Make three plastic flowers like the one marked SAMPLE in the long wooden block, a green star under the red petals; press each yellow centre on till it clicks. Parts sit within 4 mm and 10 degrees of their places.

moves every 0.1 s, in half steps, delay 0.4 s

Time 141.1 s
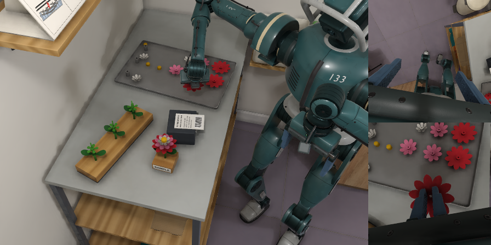C550 R506768533495583556600500509012e522696573 L574700389500600500433500574110e637673358

R425482452500462500500
R429484453500462500500
R431486452499462502500
R432488450499462502500
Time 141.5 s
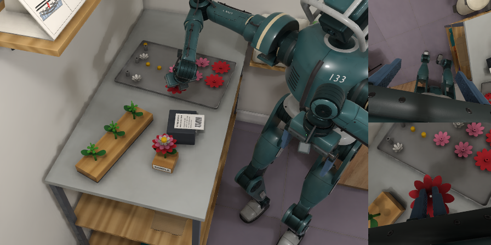C550 R486761521477583552592500540012e515702566 L574700389500600500433500574110e637673358

R432490450498462501500e482500476
R432490448498462499500e483500474
R435490447500462500500
R435494445500462500500
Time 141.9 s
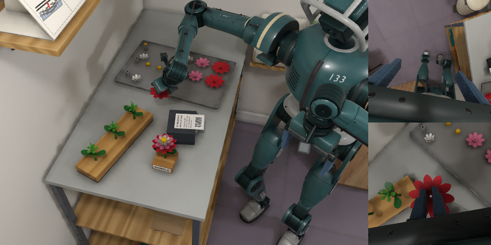C550 R473758512466583545579500561012e512705561 L574700389500600500433500574110e637673358

R434494442499462502500
R435494440498462501500
R435494438498462501500
R432494433500462500500
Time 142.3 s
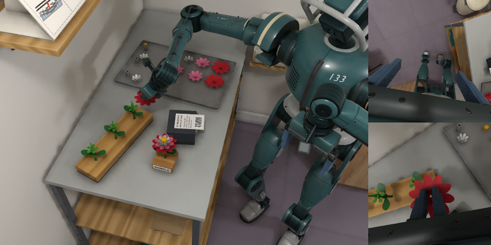C550 R459756501455583534560500580012e508706555 L574700389500600500433500574110e637673358

R430496428500462500500
R429498424498462501500
R428498420498462501500e481504440
R426498415499464502500e479500425
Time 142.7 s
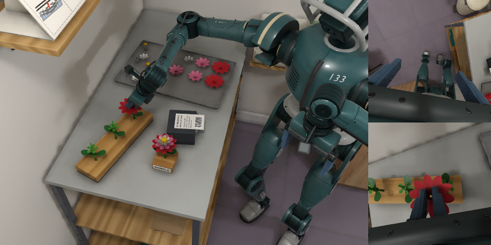C550 R445754488447583519535500594012e504708548 L574700389500600500433500574110e637673357

R429500411499468502500
R437504418499476502500
R449506428498484501500
R461508444498490501500
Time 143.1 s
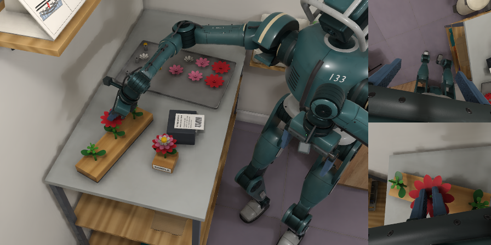C550 R427754469444583503505500600012e499709531 L574700389500600500433500574110e637673358

R471510458
R483510474500500500500
R491510487
hold
